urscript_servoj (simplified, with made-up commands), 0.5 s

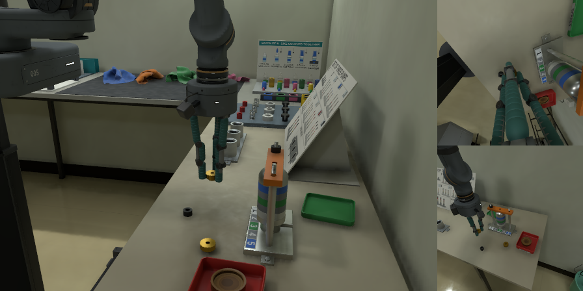R joints -9 10 47 125 -3 9 -113, 517 19 89, 0 0 -100, 94 34 0, 27. Torso joints 864. Base. Camera 658 -694 429, -17 92 -36, 98 18 1
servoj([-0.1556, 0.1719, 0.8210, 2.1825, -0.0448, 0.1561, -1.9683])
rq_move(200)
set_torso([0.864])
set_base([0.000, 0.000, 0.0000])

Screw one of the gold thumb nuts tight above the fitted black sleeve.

servoj([-0.0073, -0.0271, 0.6256, 1.9648, -0.1625, 0.6416, -2.2199])
rq_move(219)
